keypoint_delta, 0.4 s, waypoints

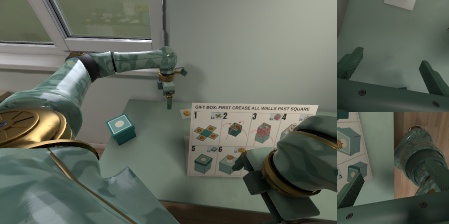R 197 356 73, 0 100 0, 11 0 -99, 110. L -6 418 494, 0 100 -1, 20 -1 -98, 100. Base. Head 41 46. Camera 1352, 0 72 70, 100 0 0

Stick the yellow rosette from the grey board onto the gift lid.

R500500500 L595583524497501501506499502 B500500500
